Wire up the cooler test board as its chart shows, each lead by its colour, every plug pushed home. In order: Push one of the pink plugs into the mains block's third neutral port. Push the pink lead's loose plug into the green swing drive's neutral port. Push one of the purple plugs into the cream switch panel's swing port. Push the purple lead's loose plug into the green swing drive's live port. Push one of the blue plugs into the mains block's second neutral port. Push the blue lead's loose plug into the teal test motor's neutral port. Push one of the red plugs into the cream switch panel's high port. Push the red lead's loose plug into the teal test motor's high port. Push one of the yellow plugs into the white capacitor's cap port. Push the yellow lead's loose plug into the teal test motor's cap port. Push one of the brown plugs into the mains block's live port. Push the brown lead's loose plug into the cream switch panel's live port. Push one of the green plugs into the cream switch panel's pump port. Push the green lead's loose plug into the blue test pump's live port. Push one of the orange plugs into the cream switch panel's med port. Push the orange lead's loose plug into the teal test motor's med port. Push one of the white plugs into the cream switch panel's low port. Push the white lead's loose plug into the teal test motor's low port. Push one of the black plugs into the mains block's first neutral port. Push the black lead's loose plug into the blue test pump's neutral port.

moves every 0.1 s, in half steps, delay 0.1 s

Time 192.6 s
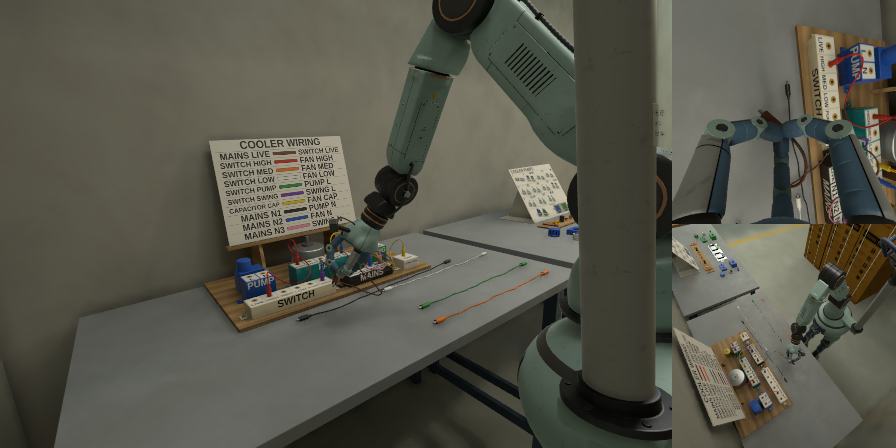C512 R493575444444582513497483598001t500491630i507501634m491501634e556447406

R454490514529474508500
R454490512529476508500
R454492512530476506500
R454492512528476505500
R454490514528476505500
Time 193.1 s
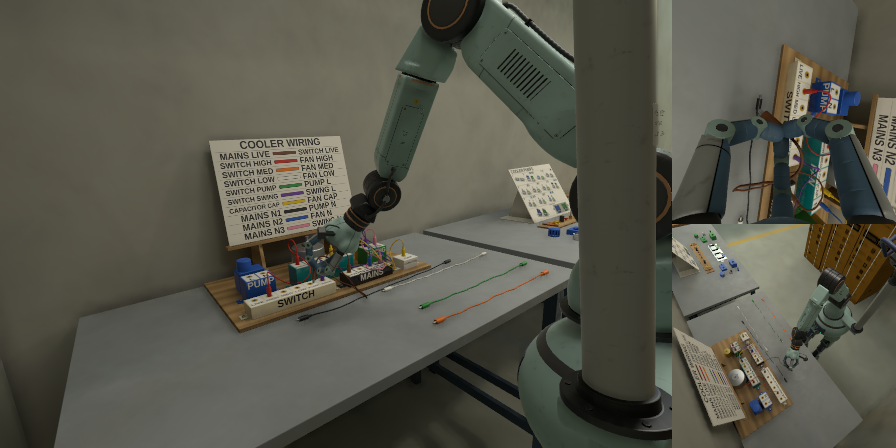C512 R480572448436574519476457587001t500491630i507501634m491501634e551450407

R454492512528476505500
R454492514530476506500
R454492514530476506500
R454494512528476505500
R454496512528476505500
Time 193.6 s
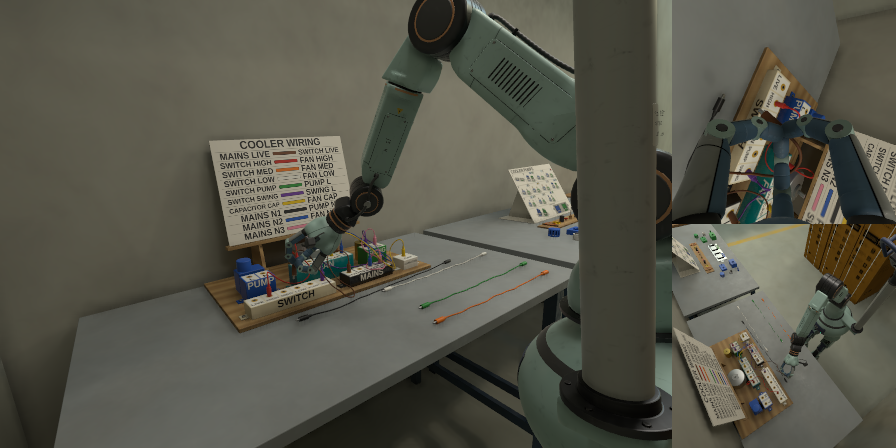C512 R468570451428566522461436567001t500491630i507501634m491501634e547454408

R454498514530476506500
R454498514530478506500
R452500511528478505500
R452504511528478505500
R450510512528478505500
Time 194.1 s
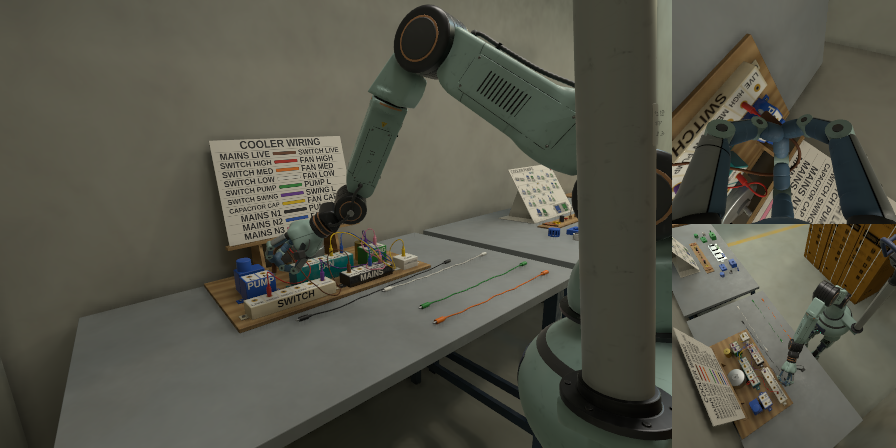C512 R454569455421557521452420536001t500491630i507501634m491501634e541461411

R447518513529478503500
R450540512521486502500
R458558509510494502500
R476560505
R493546501
